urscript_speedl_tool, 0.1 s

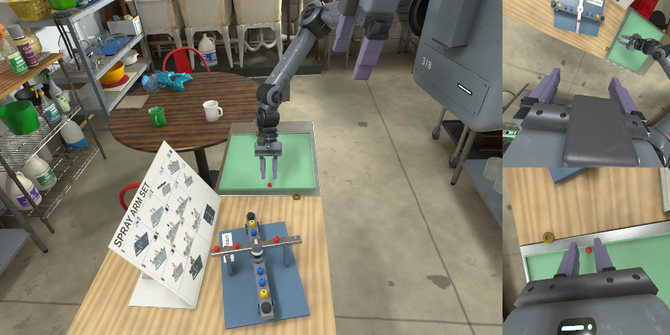R 1 770 901, -4 87 -50, -100 0 8, 30. L 163 233 586, -17 98 11, -13 -13 98, 94. Base. Camera 1687, -5 63 78, 100 8 0

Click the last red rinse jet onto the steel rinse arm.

speedl(in_tool([0.000, 0.000, 0.000, 0.00, 0.00, 0.00]), a=5) # right
rq_move(174) # right
speedl(in_tool([0.000, 0.000, 0.000, 0.00, 0.00, 0.00]), a=5) # left
rq_move(0) # left
set_base([0.000, 0.000, 0.00])
